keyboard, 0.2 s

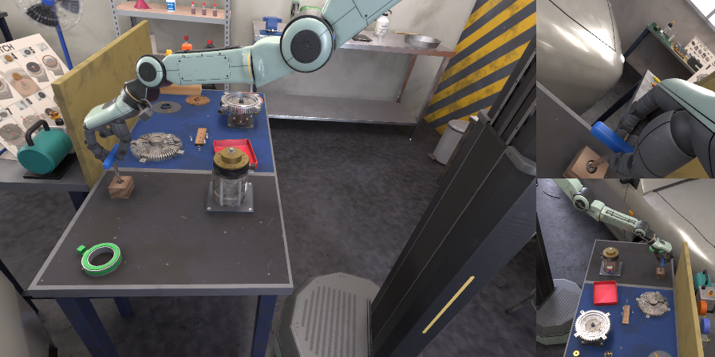R -370 452 646, -9 100 5, -99 -8 -14, 14, tips 20 38 149, 30 72 150, 8 71 150, -14 51 68. Base. Camera 582, 6 61 79, 100 -9 0

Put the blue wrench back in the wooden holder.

> thumb 0 -1 0 index 0 1 0 middle 0 1 0
